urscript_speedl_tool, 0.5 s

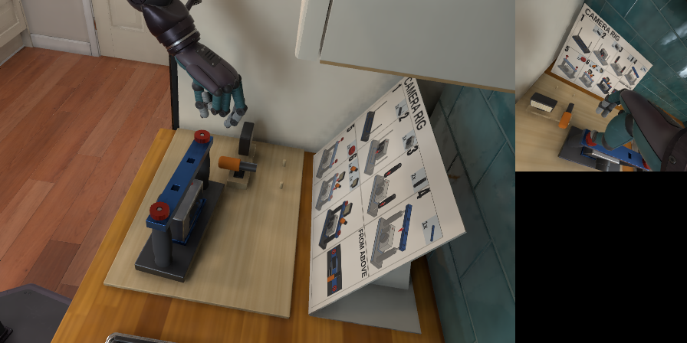R -28 440 622, 1 100 -2, 95 -1 -33, 34, tips 15 23 125, 23 71 126, 6 71 126, -10 40 67, -21 39 60. Camera 643, 7 68 73, 99 -10 0

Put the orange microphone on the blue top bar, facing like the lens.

speedl(in_tool([0.051, 0.055, -0.010, -0.05, -0.03, -0.70]), a=5)
rq_move(164)
set_thumb([0.000, 0.000, 0.000])
set_index([0.000, 0.000, 0.000])
set_middle([0.000, 0.000, 0.000])
set_ring([0.000, 0.000, -0.002])
set_little([0.000, 0.000, 0.000])
